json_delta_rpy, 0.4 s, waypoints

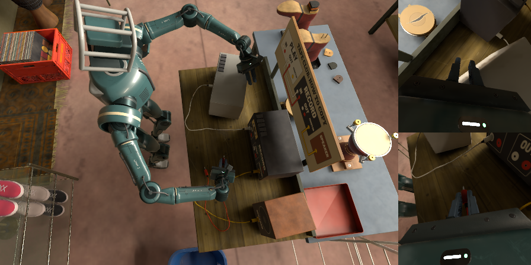R 510 -327 73, 13 79 -59, 99 -15 0, 13. L 668 92 163, 35 -53 -78, -84 -55 0, 20. Base. Camera 385 -591 1215, 0 35 -94, 100 1 0

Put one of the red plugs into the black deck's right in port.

{"right": {"position": {"x": 36.6, "y": 56.6, "z": -5.8}, "rotation": {"roll": 0.2, "pitch": 0.2, "yaw": -25.4}, "grip": 0.00}, "left": {"position": {"x": -0.6, "y": 0.0, "z": -0.8}, "rotation": {"roll": -0.1, "pitch": -0.2, "yaw": 0.5}}, "base": {"forward": 0.0, "left": -0.2, "turn_left": 0.0}}
